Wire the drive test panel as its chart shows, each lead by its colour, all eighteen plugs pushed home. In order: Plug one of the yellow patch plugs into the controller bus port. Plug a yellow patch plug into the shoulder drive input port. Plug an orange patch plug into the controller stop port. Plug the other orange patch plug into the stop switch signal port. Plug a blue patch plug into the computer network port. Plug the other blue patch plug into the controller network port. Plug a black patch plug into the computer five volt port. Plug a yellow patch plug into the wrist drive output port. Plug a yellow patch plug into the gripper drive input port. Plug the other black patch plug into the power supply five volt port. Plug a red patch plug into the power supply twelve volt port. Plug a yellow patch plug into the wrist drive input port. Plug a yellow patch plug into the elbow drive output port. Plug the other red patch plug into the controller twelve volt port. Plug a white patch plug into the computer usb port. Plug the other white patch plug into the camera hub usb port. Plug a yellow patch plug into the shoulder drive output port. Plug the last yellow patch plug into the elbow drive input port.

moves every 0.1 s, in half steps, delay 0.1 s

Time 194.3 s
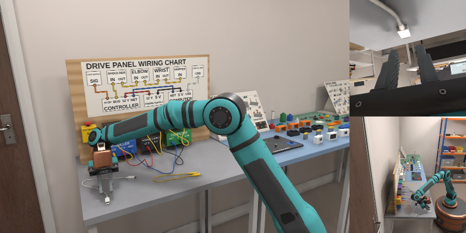C514 R430620442523567429595500532026

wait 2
R503512499
R503526499502498501500
R503540499
R503540499
R503530499
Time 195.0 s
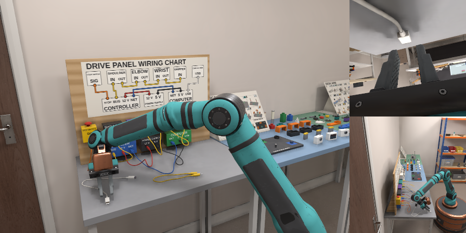C514 R430623442524567430595500532026

hold
hold
hold
R503496499500500500474
hold
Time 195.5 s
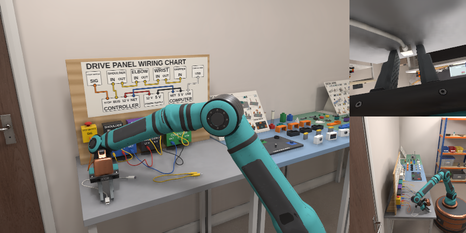C514 R430628442524567430595500533026

hold
hold
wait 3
R501474498
R503448497500502500500
R510414491500510500500
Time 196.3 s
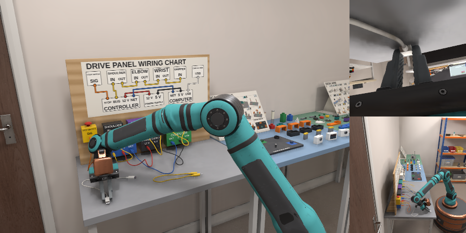C514 R430626442524567430595500533015

R520390484500520500500
R533372475500536500500
R545360474500552500500
R540356496500564500500
R530352526500572502500
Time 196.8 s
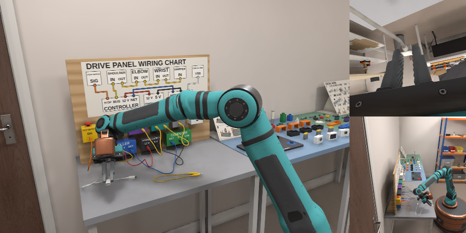C514 R435604439510567426599500513015

R512348555500578502500
R501340568500582502500
R497332573500586500500
R495326573500590500500
R494324575501592502500
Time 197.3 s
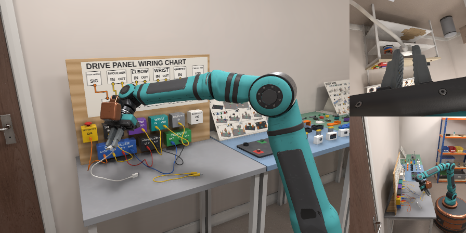C514 R437573450470567432591499459015

R494322575501592502500
R495322574502592503500
R496320573501590501500
R502318568503590503500
R508320563501590503500
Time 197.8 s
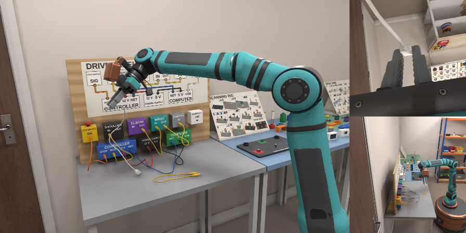C514 R435539465437568462551499414015

R521324556503590504500
R533334550501588503500
R550364550503580503500
R565398553502572502500
R581438559502564500500
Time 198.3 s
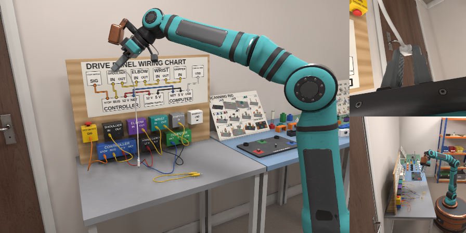C514 R441507476426567504494499400015

R595464564502562500500
R614482574502566500500
R634492585504572499500
R653494594504580499500
R664496602503586496500
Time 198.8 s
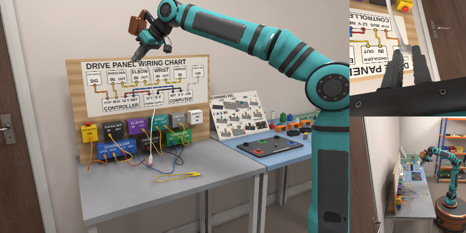C514 R461501490434567536451499413015

R671498605501590497500
R677500606500588497500
R685500608503570497500
R690498610502550497500
R685498607
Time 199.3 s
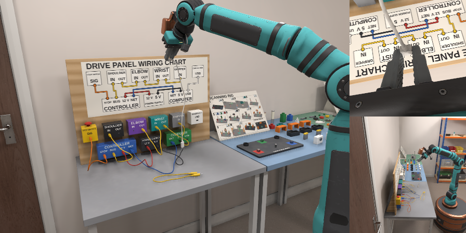C514 R495501511463567564413498451015

R675500601
R661506590
R645516583
R629548573
R611586564
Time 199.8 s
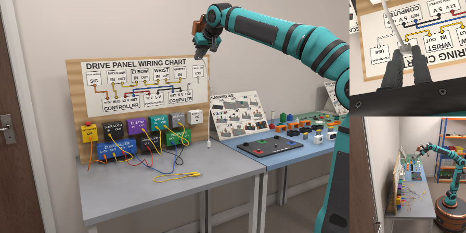C514 R527502530468567567409499458015

R592628553
R572652540
R551668528
R533674519
R516670514
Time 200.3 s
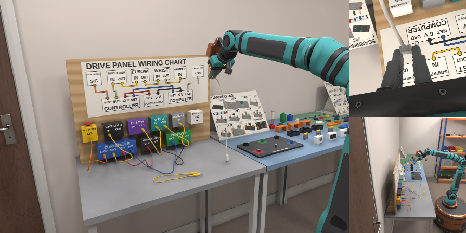C514 R543529540469567568409499458015

R502666514
R491662516
R486660516
R482658516
R480658515
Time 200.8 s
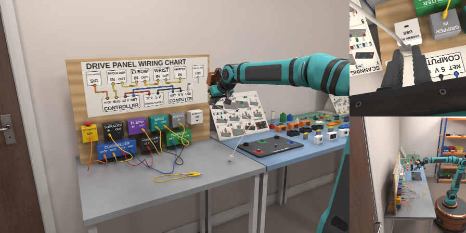C514 R542562543469567568409500459015

R474656514
R467654514
R454648519
R439640527
R422620541
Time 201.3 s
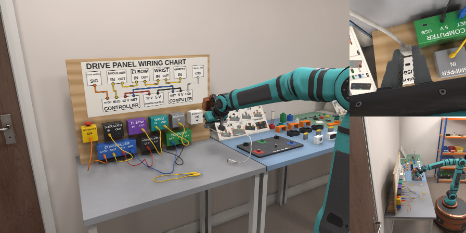C514 R536593547469567568409500459015

R410598554
R416572559
R431552556
R448536556
R462530555
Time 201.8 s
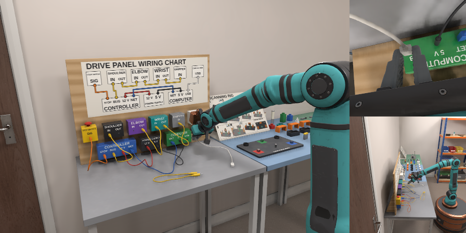C514 R520611558470567567409500459015

R469526554
R476522548
R485514533
hold
hold
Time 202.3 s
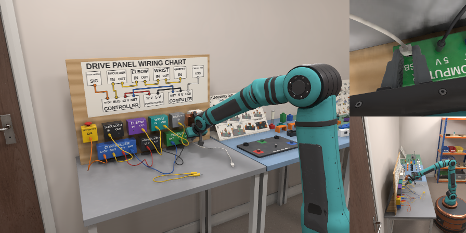C514 R514616568469567567409500459015

hold
R500498504500502500500
R498498510
R495498511
R495498511
R497496507
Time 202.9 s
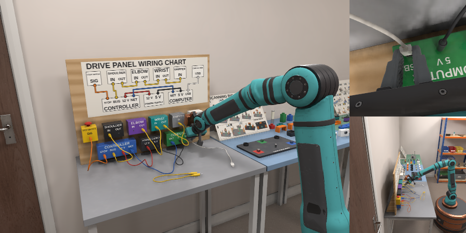C514 R514616569470567568409500459015

R499496508
hold
hold
hold
R498498505
